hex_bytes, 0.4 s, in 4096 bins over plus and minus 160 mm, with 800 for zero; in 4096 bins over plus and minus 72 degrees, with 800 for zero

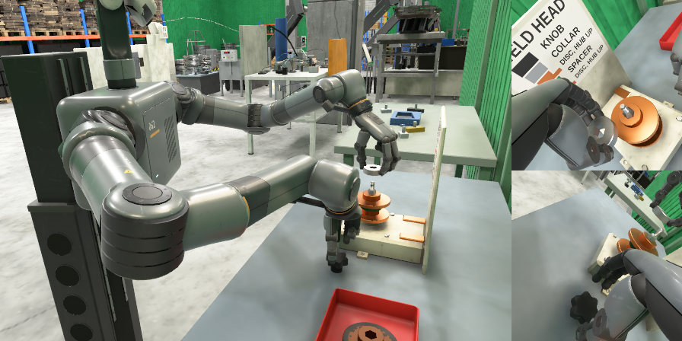R 163 439 708, 1 100 1, 43 -2 90, 65, tips 17 5 123, 27 87 125, 6 87 125, -13 40 67. L 288 320 883, -2 100 -1, -71 -1 71, 38, tips 16 -17 124, 26 -72 125, 6 -71 124, -13 -42 57. Base. Camera 501, -1 34 94, 100 4 0

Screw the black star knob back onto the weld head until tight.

8047FD81180080080051280080080080080080080080080080080080096374976E800800800C06800800800800800800800800800800800800800800800
